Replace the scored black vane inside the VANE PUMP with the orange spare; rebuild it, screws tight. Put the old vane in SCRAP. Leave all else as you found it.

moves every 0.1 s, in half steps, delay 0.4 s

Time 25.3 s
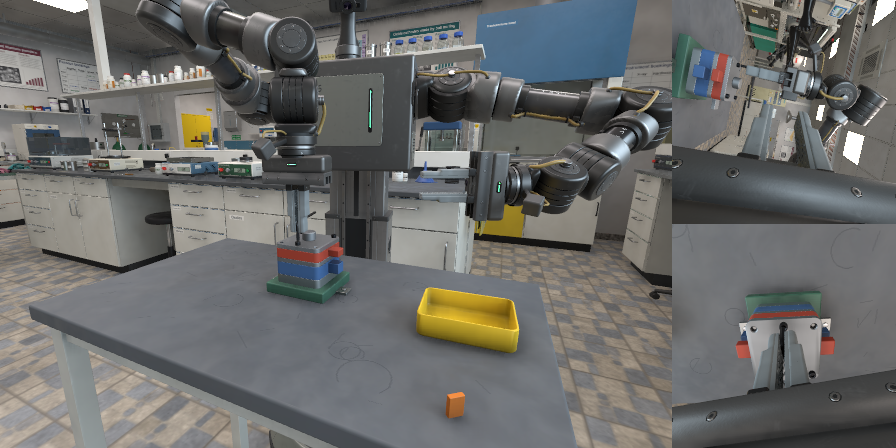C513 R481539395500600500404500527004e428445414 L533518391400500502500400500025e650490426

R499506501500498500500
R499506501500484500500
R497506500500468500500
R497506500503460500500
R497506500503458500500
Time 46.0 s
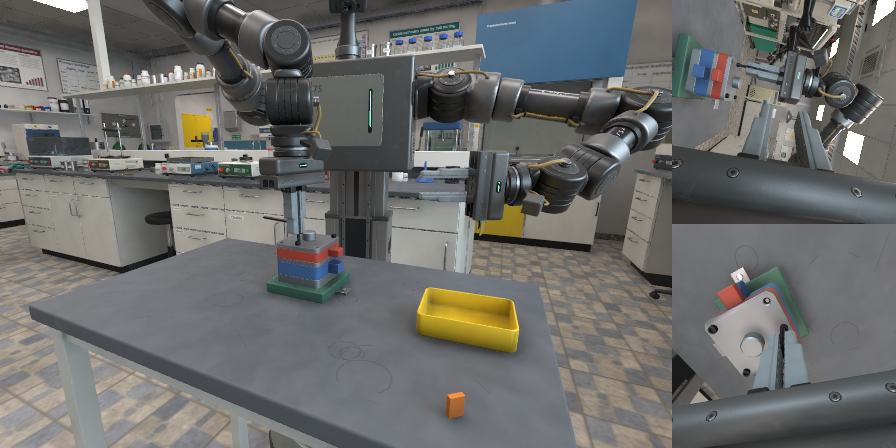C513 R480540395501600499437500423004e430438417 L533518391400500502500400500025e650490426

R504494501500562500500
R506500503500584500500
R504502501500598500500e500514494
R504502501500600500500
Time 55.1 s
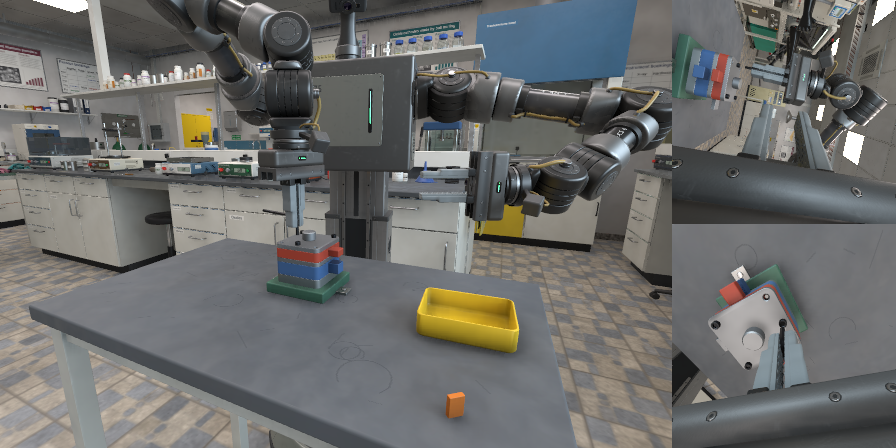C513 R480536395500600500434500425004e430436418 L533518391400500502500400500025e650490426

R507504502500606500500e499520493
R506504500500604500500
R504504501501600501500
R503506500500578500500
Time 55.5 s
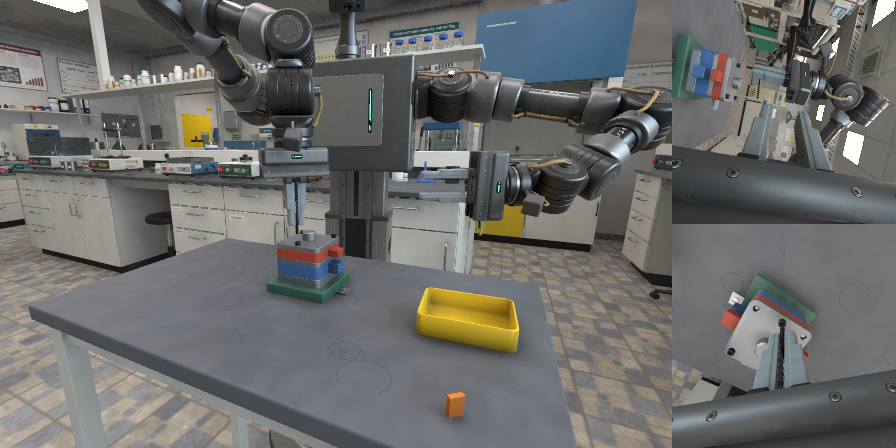C513 R480536395500600500403500474004e429438417 L533518391400500502500400500025e650490426

R503508500500548500500
R501508501500514500500
R501508501500492500500
R501508501
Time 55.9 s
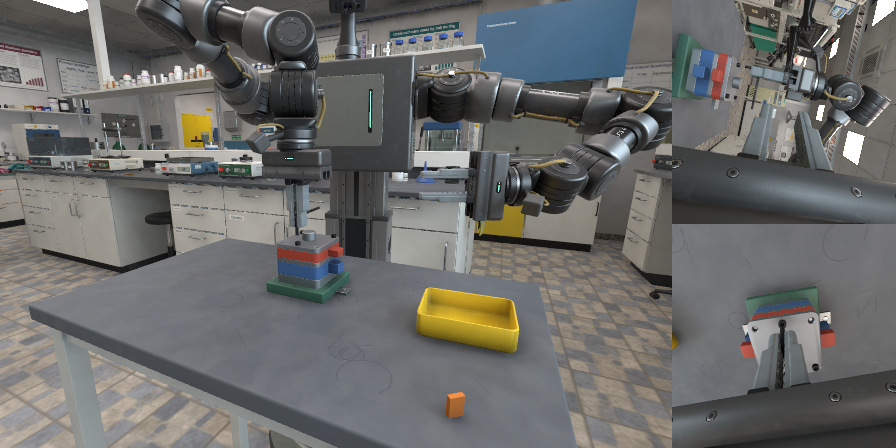C513 R481537395500600500410500545004e428443415 L533518391400500502500400500025e650490426

R500504500
hold
hold
hold
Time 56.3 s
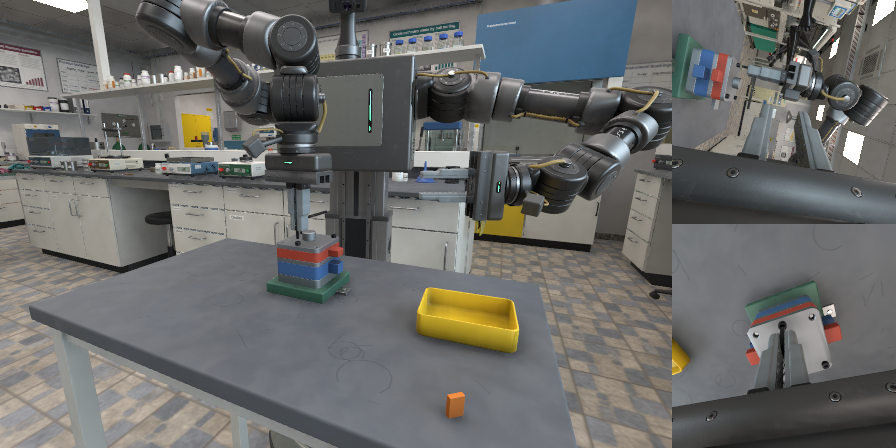C513 R482539396500600500415500552004e428445414 L533518391400500502500400500025e650490426

R499502501
R499504501500498500500
R499506501
R500508500500496500500
R500506500500484500500
R499504501501470499500
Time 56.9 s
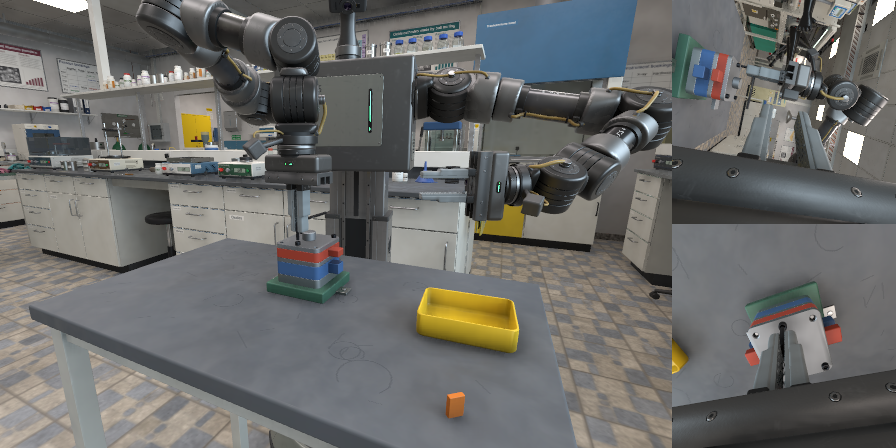C513 R482539396500600500414500552004e428446414 L533518391400500502500400500025e650490426

R496504501501462499500
R496504501500458500500e503490503
R497504500500458500500
R497504500501458501500
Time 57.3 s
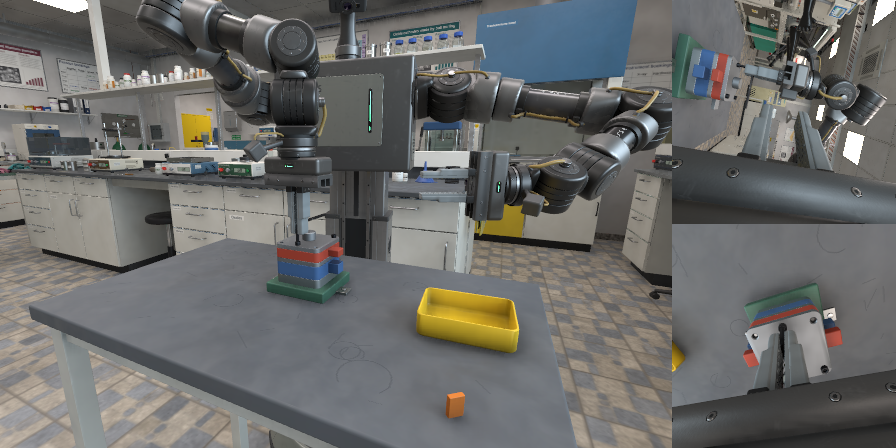C513 R482540395500600500412500547004e428446414 L533518391400500502500400500025e650490426

R497504500500460500500
R497504500500458500500
R497504500500458500500
R497504500500458500500
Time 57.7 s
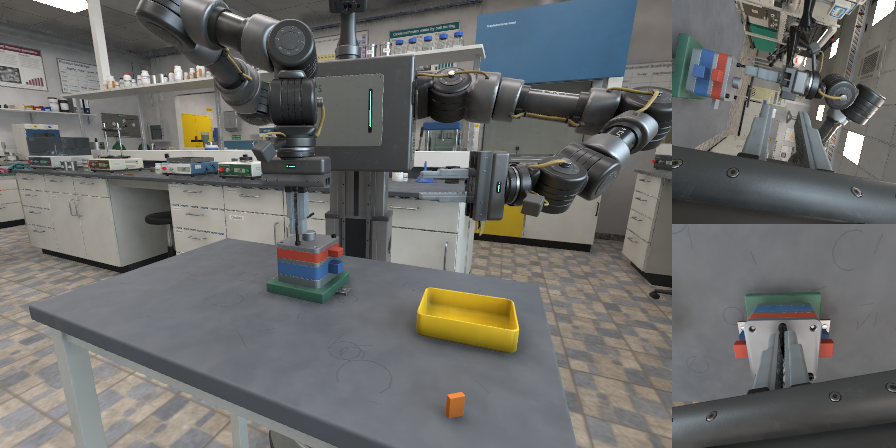C513 R481540396500600500402500521004e428444415 L533518391400500502500400500025e650490426

R497504500500458500500
R497504500500458500500
R497506500500458500500
R497508500500462500500e507492502
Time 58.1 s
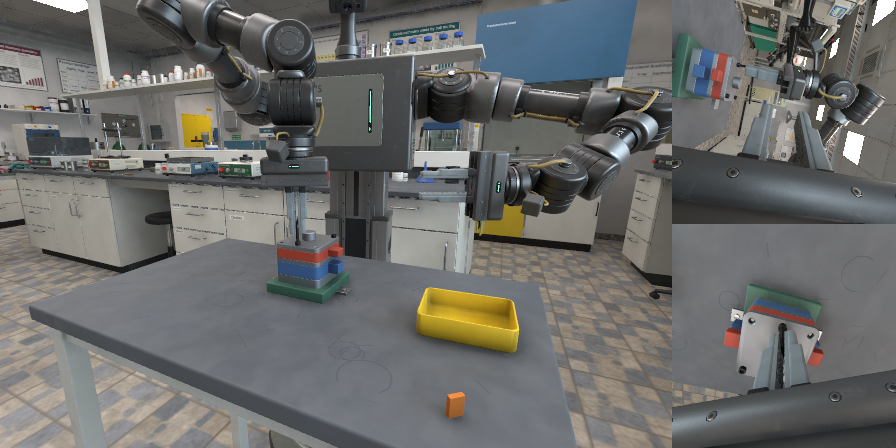C513 R481540396500600500400500492004e429443415 L533518391400500502500400500025e650490426

R499508499501476501500
R500508500501490501500
hold
hold
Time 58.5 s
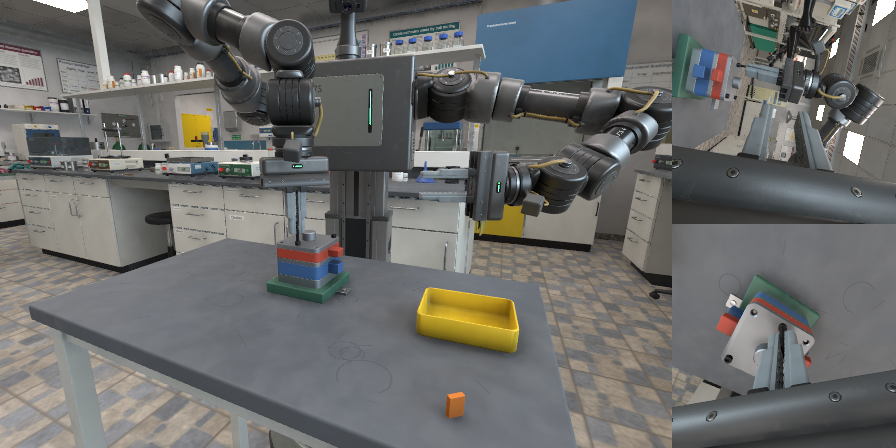C513 R480540396500600500407500464004e429441416 L533518391400500502500400500025e650490426

R500508500501484499500
R499508499501468499500
R499508499500458500500
R499508499500458500500
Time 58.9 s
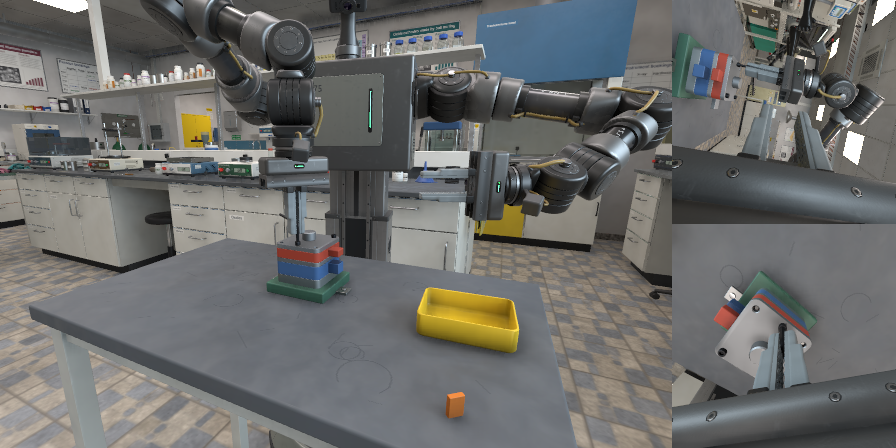C513 R480540395500600500411500454004e430440416 L533518391400500502500400500025e650490426

R499508499500458500500
R499508499501458501500
R499508499501458501500
R499508499500460500500
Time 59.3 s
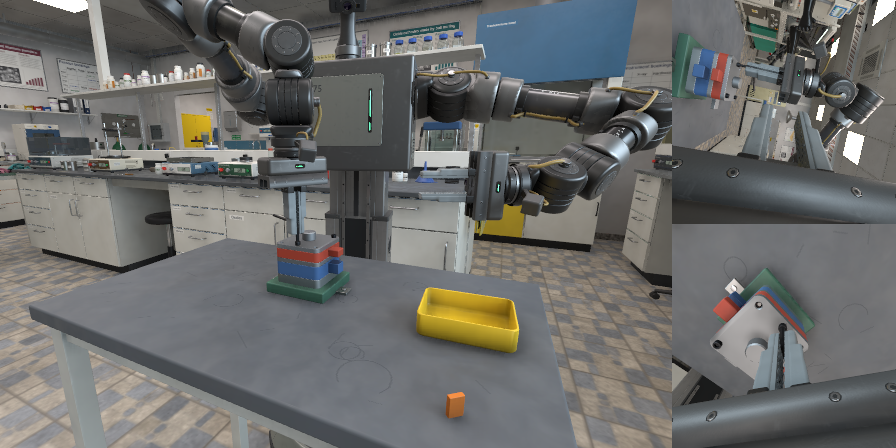C513 R480540395500600500421500439004e430439416 L533518391400500502500400500025e650490426

R499508499500460500500
R499508499500458500500
R500508497500458500500
R500508497501460501500e510494502
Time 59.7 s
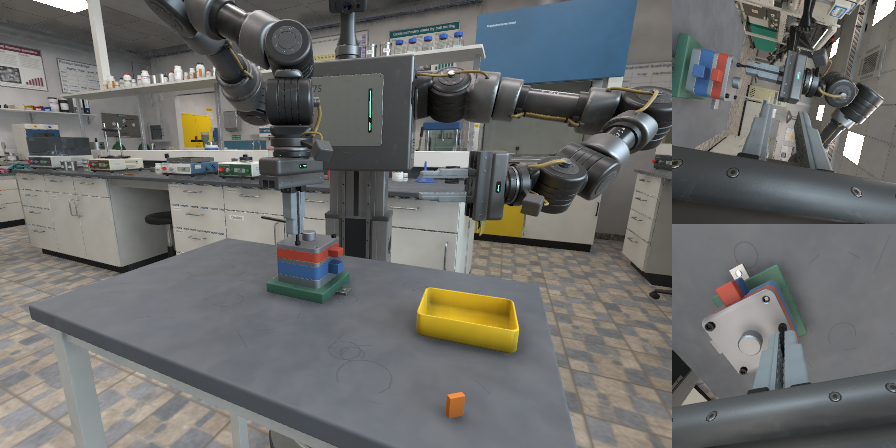C513 R480540395500600500439500421004e431438417 L533518391400500502500400500025e650490426

R500508500501474501500e510494502
R500508500
hold
hold
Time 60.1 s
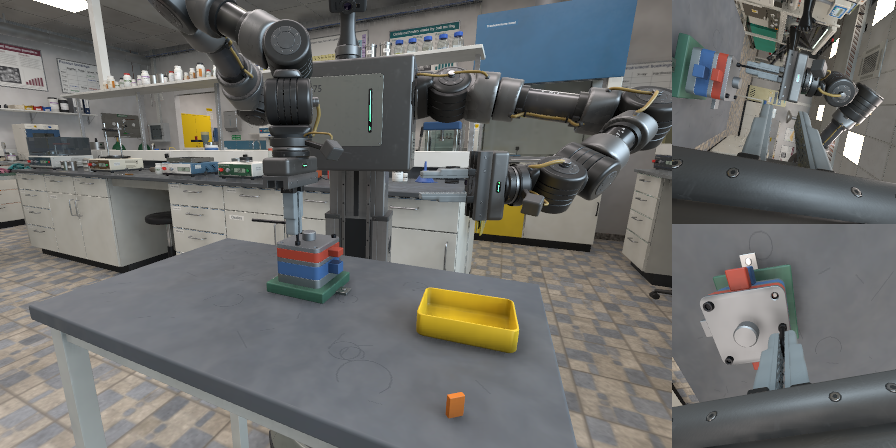C513 R479540395500600500464500407004e431436417 L533518391400500502500400500025e650490426

R500494500
R501480501501502499500
R506474503500518500500
R513478510500538500500
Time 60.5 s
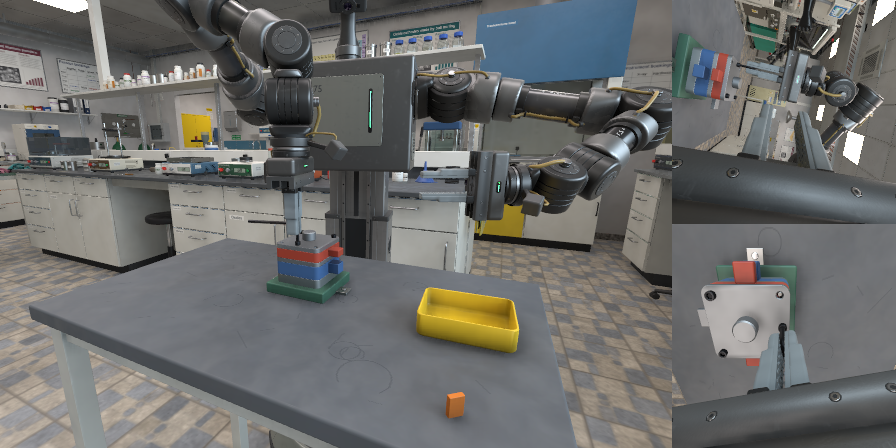C513 R479540394500600500478500402004e433435417 L533518391400500502500400500025e650490426

R521488519500568500500
R529496524500594500500
R534502526500610500500e513518490
R536502526500616500500e519518490
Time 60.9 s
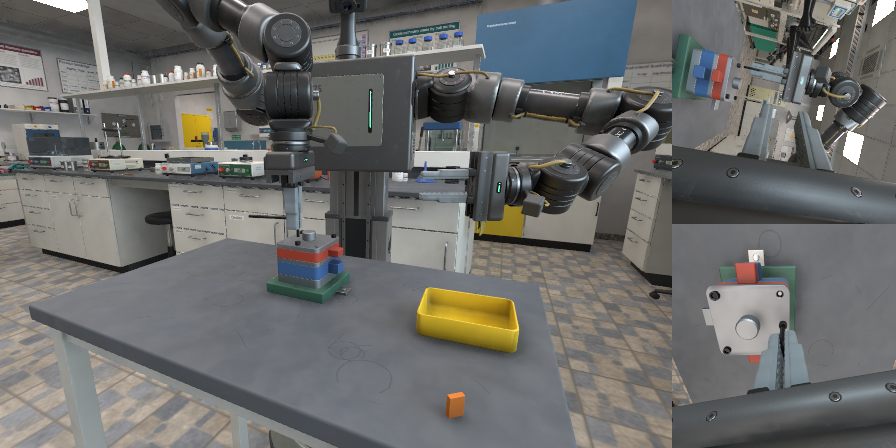C513 R480537394500600500474500403004e432433418 L533518391400500502500400500025e650490426

R536500529500618500500e519520490
R536498529500616500500e519522490
R535500527500616500500e521522490
R534502526500610500500e523520492
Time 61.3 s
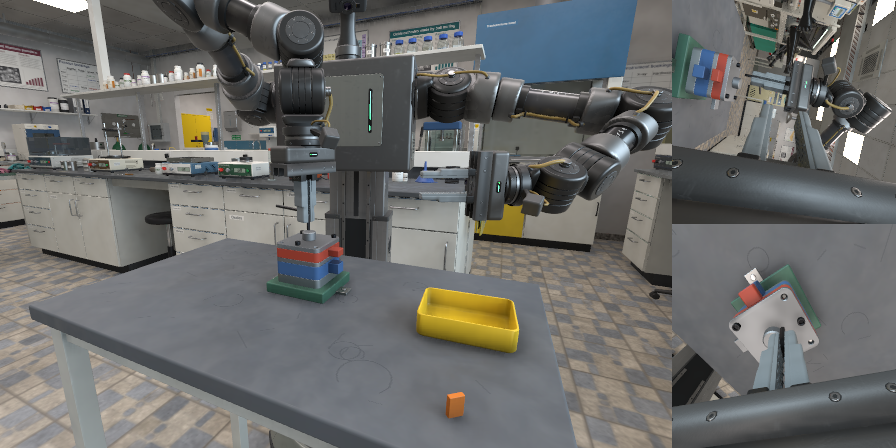C513 R485535399500600500424500435004e434436417 L533518391400500502500400500025e650490426

R529504522501590499500
R521506516501562499500
R510514510500524500500
R503520506500496500500
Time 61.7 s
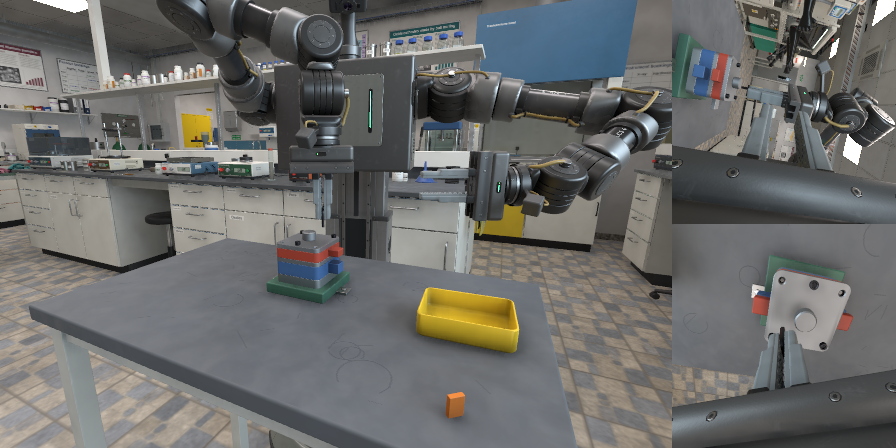C513 R493535405500600500401500512004e437440415 L533518391400500502500400500025e650490426

R500516500500490500500
hold
R500500500500498500500
hold
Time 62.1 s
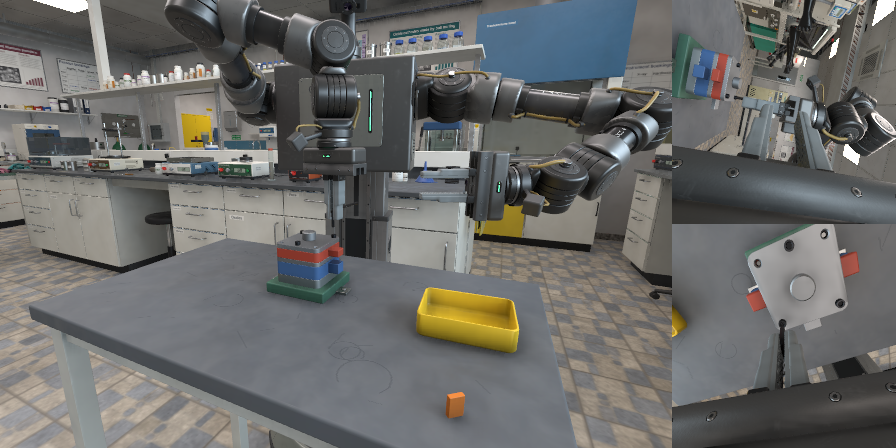C513 R497537408500600500417500555004e441444414 L533518391400500502500400500025e650490426

hold
R499502499
R499506499
R500508500
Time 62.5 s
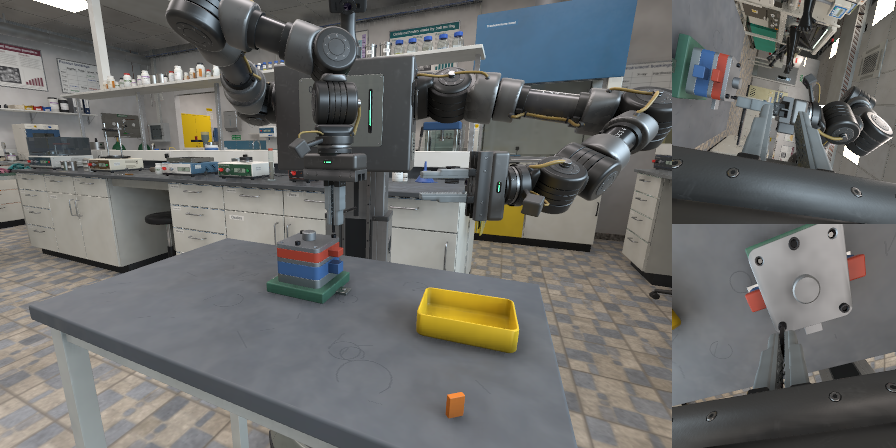C513 R497539408500600500414500551004e441445413 L533518391400500502500400500025e650490426

R499508501500498500500
R499506501500484500500
R496502501500470500500
R496500501501462501500
R497500500501460501500
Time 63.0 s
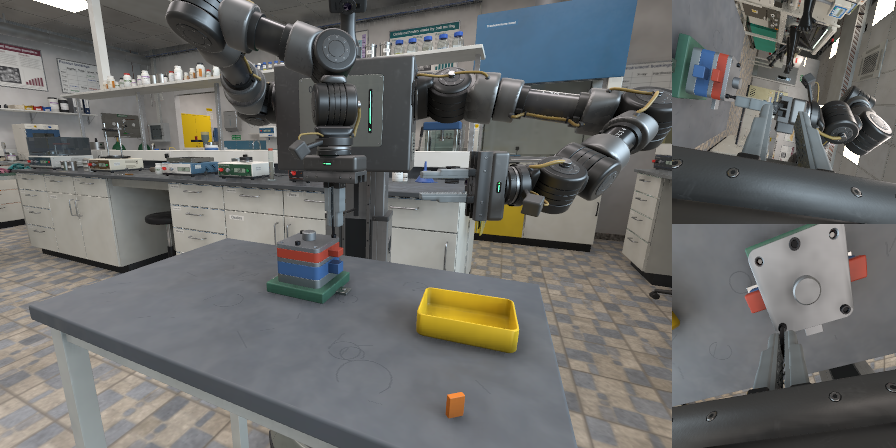C513 R497540408500600500414500551004e441446413 L533518391400500502500400500025e650490426

R496500501499458501500
R496500501497458500500
R497500500500458500500
R497500500501460501500e503488503
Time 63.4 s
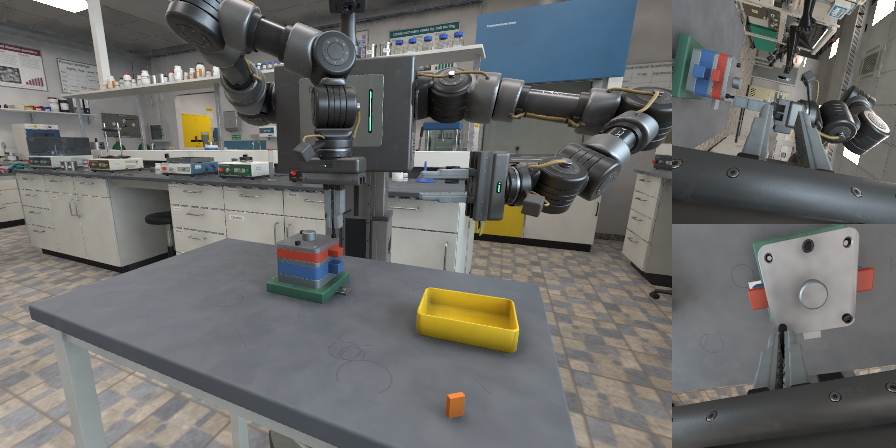C513 R497540408501600500406500535004e441445413 L533518391400500502500400500025e650490427

R497500500500460500500
R497500500500460500500
R497500500500460500500
R497500500500460500500
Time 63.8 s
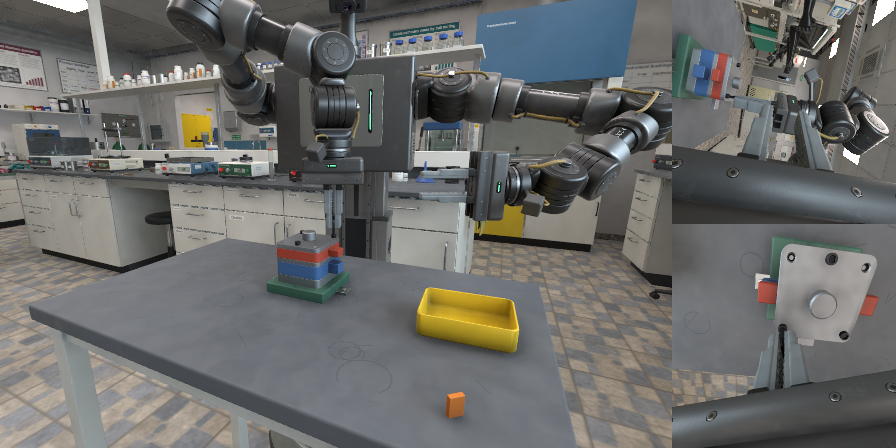C513 R497540408500600500400500506004e441444414 L533518391400500502500400500025e650490426

R497502500500460500500
R497502500500462500500
R499502499500476500500
hold
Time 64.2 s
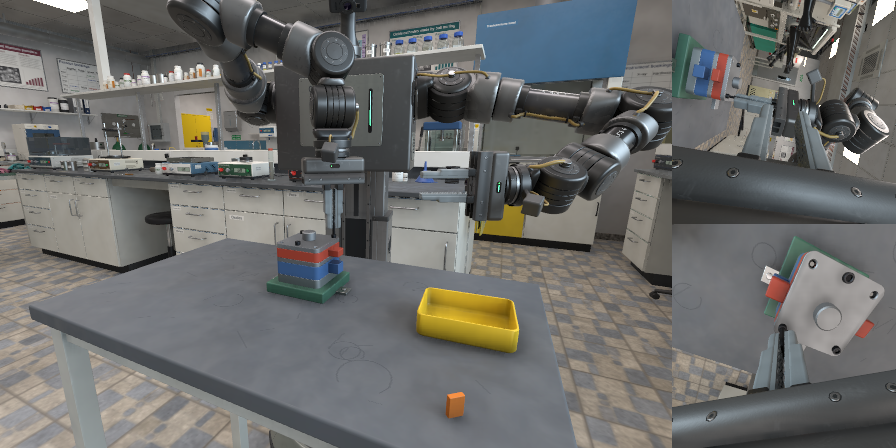C513 R496540408500600500403500477004e442442414 L533518391400500502500400500025e650490426

hold
R499502499500484500500e506492503
R499502499500468500500
R499502499499460501500
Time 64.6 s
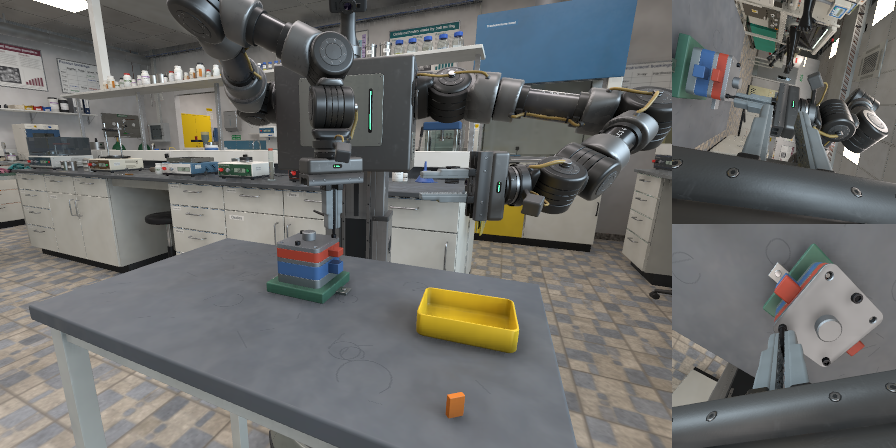C513 R496541408500600500411500454004e442441415 L533518391400500502500400500025e650490426

R499502499500460500500
R499502499500458500500
R499502499500458500500
R499502499500460500500
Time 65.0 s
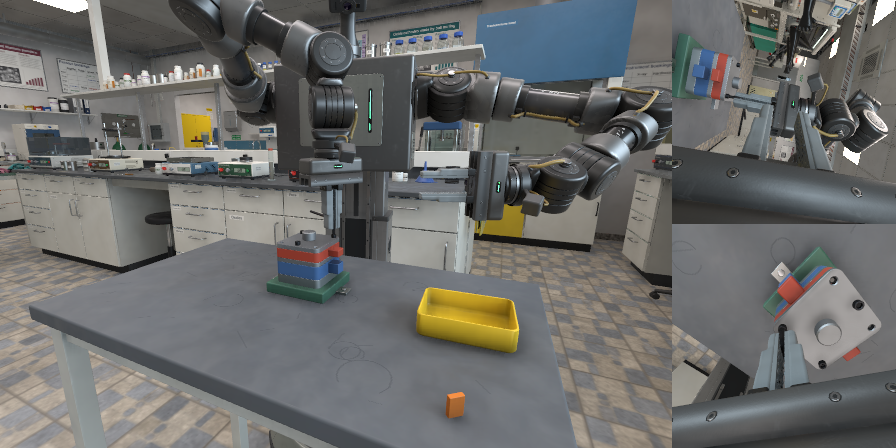C513 R496541408500600501415501447004e443440415 L533518391400500502500400500025e650490426

R499502499500460500500
R499502499500460500500
R499502499500458500500
R499502499500458500500
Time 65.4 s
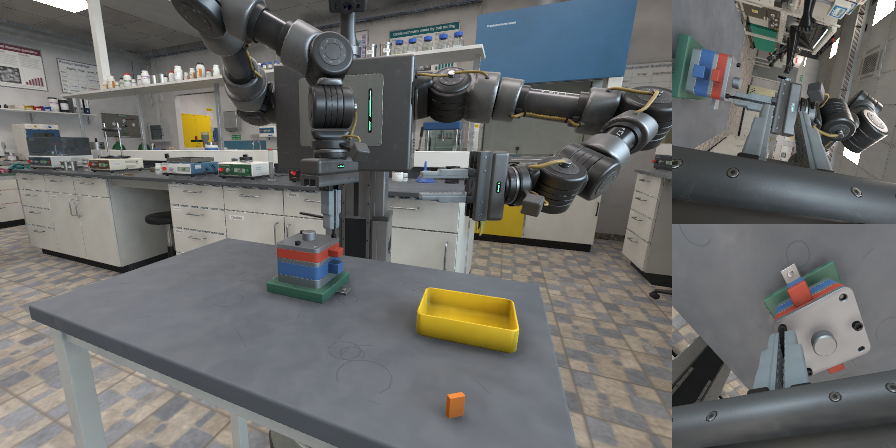C513 R495541408500600500434500425004e443438416 L533518391400500502500400500025e650490426

R500502497500460500500
R500502497500460500500
R500502497500462500500e507490504
R499502499500474500500
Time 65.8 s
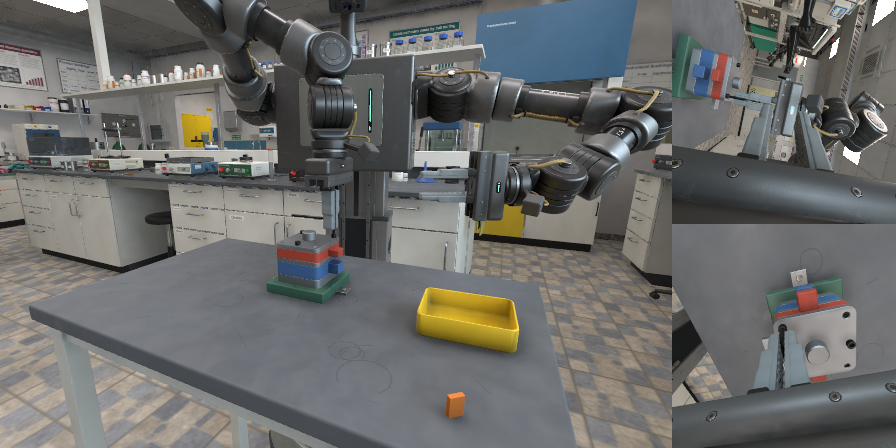C513 R495541407500600500462500408004e444437416 L533518391400500502500400500025e650490426

R500502500
hold
hold
R500488500
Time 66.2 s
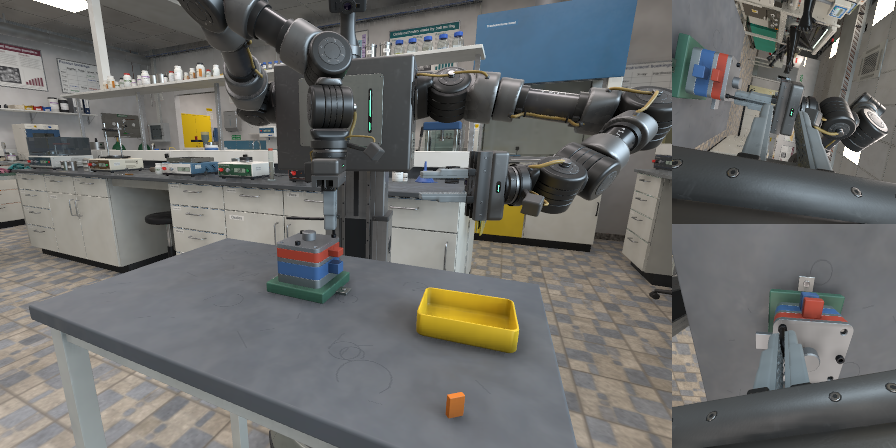C513 R495541407500600500489500401004e445436417 L533518391400500502500400500025e650490426

R500476500500504500500
R497470503500514500500
R493478507500530500500
R486488508500558500500
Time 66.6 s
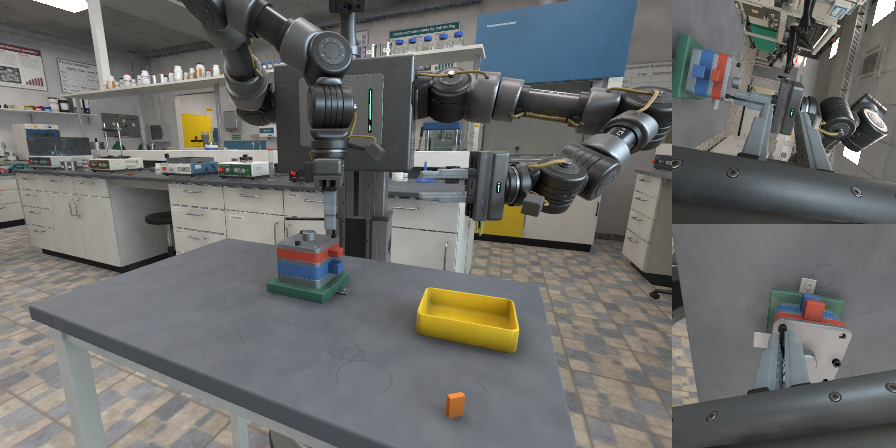C513 R495541407500600500494500400004e445435417 L533518391400500502500400500025e650490426

R481496510500582500500
R479500512500598500500e470510495
R477500517500606500500e469510497
R476500518500608500500e469510497
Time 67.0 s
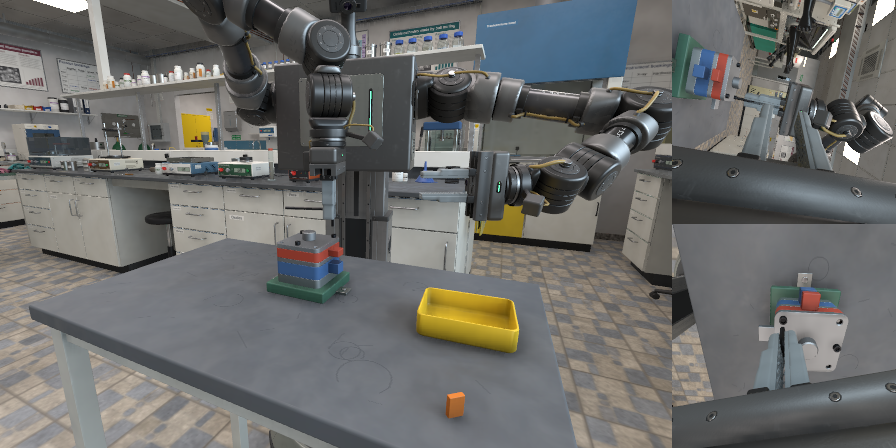C513 R494536408500600500479500402004e443432418 L533518391400500502500400500025e650490426

R476500515500608500500e469512497
R477500517500608500500e473510498
R477500517500608500500
R477500514500606500500
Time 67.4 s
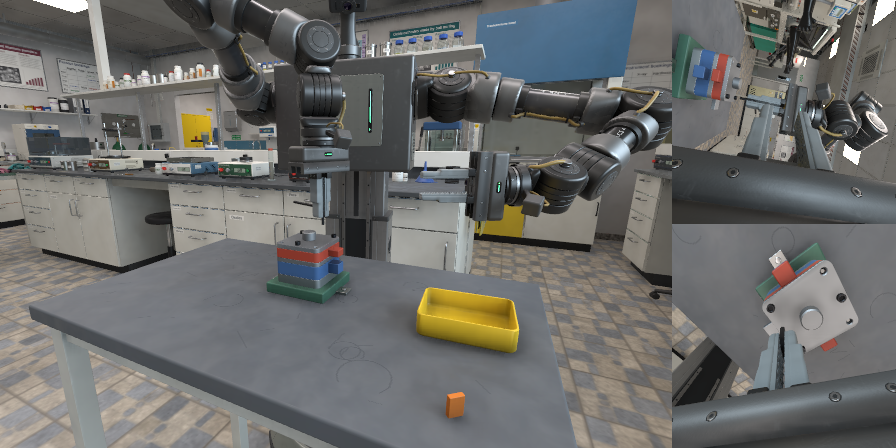C513 R490535410500600500420500440004e437434418 L533518391400500502500400500025e650490426

R479500515501598501500
R481504512501574501500
R487508507500546500500
R494514503500516500500
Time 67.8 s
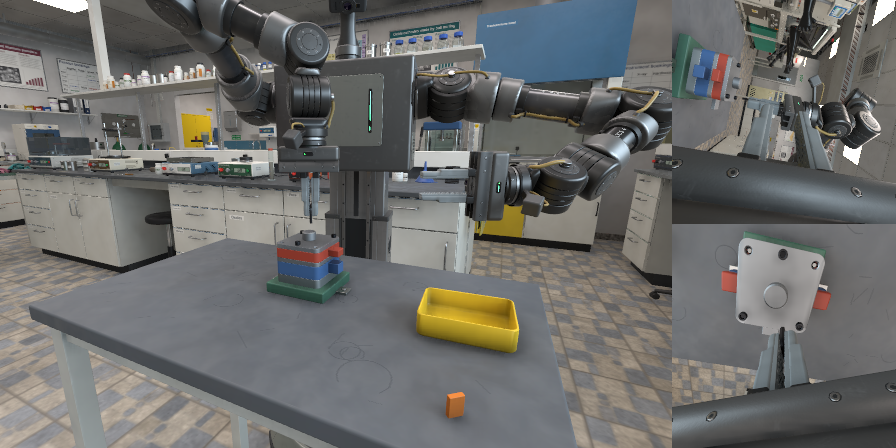C513 R486535413500600500400500503004e431437417 L533518391400500502500400500025e650490426

R497518503500494500500
R500514503500490500500
hold
R500500500500498500500
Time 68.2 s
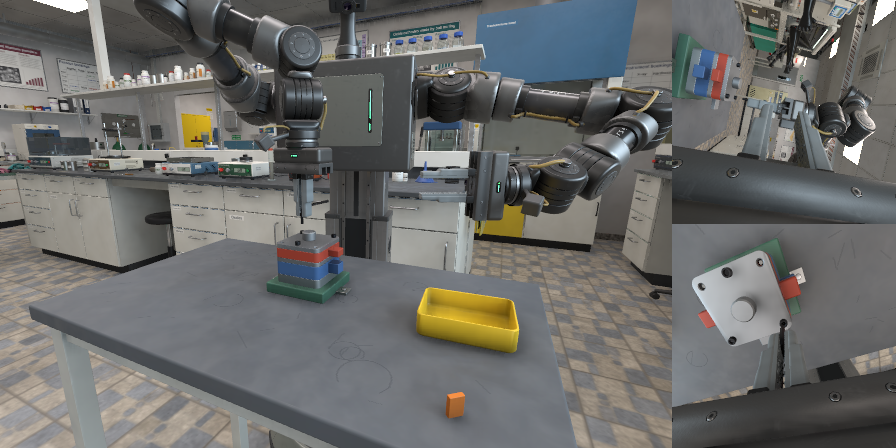C513 R482536415500600500416500554004e427439417 L533518391400500502500400500025e650490426

hold
hold
R500502500
R500506500e503498500
R500508500
